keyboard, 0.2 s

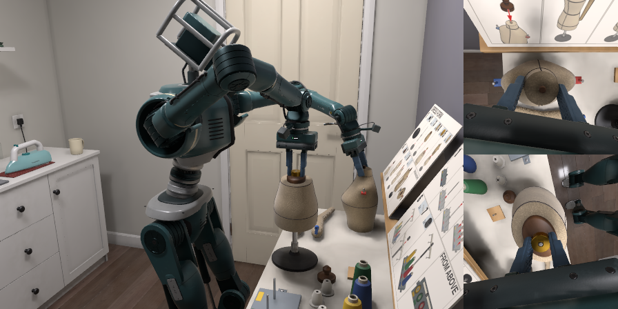R 181 348 1092, -1 100 0, -93 -1 38, 27. L 460 423 1325, 30 94 -18, -53 0 -85, 55. Base. Camera 1437, -1 26 97, 100 2 0

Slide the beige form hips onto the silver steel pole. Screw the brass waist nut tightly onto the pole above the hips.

R> x6 L> x14
